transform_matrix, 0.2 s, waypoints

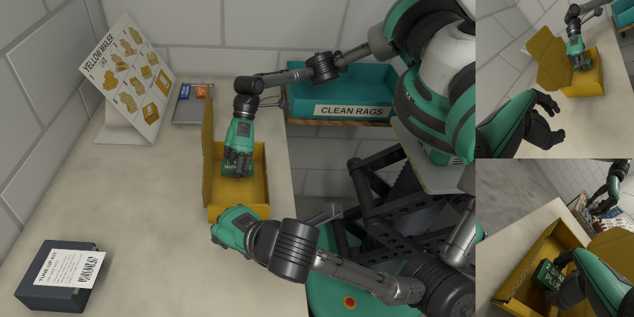R 507 6 45, 19 0 -98, -4 100 0, 43, tips 14 19 124, 23 76 125, 6 76 125, -10 43 56, -22 42 51. L 494 307 141, 8 -12 -99, -61 78 -14, 32, tips 15 -23 125, 24 -70 126, 6 -70 125, -10 -40 66, -21 -39 60. Base. Camera 493 626 670, 2 -72 -69, -100 -4 2
right matrix: -0.981 -0.044 0.187 0.507 -0.044 0.999 0.004 0.006 -0.187 -0.004 -0.982 0.045; gripper: 0.043; thumb: 0.014 0.019 0.124; index: 0.023 0.076 0.125; middle: 0.006 0.076 0.125; ring: -0.010 0.043 0.056; little: -0.022 0.042 0.051
left matrix: -0.790 -0.608 0.076 0.494 -0.612 0.782 -0.118 0.307 0.012 -0.140 -0.990 0.141; gripper: 0.032; thumb: 0.015 -0.023 0.125; index: 0.024 -0.070 0.126; middle: 0.006 -0.070 0.125; ring: -0.010 -0.040 0.066; little: -0.021 -0.039 0.060
base: 0.000 0.000 0.000

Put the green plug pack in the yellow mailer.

right matrix: -0.981 -0.043 0.189 0.506 -0.043 0.999 0.005 0.007 -0.189 -0.003 -0.982 0.020; gripper: 0.028; thumb: 0.016 0.034 0.121; index: 0.023 0.068 0.124; middle: 0.006 0.067 0.123; little: -0.021 0.041 0.051
left index: 0.023 -0.070 0.126; ring: -0.010 -0.040 0.065; little: -0.021 -0.039 0.059
